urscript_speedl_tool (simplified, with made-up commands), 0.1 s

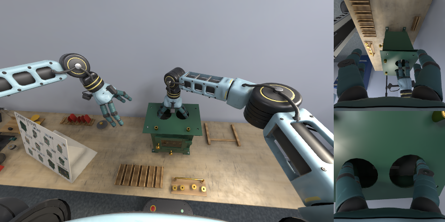R 25 499 391, -3 100 -5, -100 -3 6, 112, tips 17 -82 124, 19 66 133, -19 66 132, -19 -80 125. L -192 392 329, 37 93 -2, 6 -1 100, 112, tips 18 65 131, 19 -66 131, -19 -66 131, -19 66 131. Base. Camera 782, 0 77 64, 100 0 0

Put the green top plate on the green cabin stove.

right: speedl(in_tool([-0.001, -0.001, 0.029, 0.00, 0.00, 0.00]), a=5)
right: rq_move(0)
right: set_thumb([0.000, 0.000, 0.000])
right: set_index([0.000, 0.000, 0.000])
right: set_middle([0.000, 0.000, 0.000])
right: set_ring([0.000, 0.000, 0.000])
left: speedl(in_tool([0.000, 0.000, 0.000, 0.00, 0.00, 0.00]), a=5)
left: rq_move(0)
left: set_thumb([0.000, 0.000, 0.000])
left: set_index([0.000, 0.000, 0.000])
left: set_middle([0.000, 0.000, 0.000])
left: set_ring([0.000, 0.000, 0.000])
set_base([0.000, 0.000, 0.00])
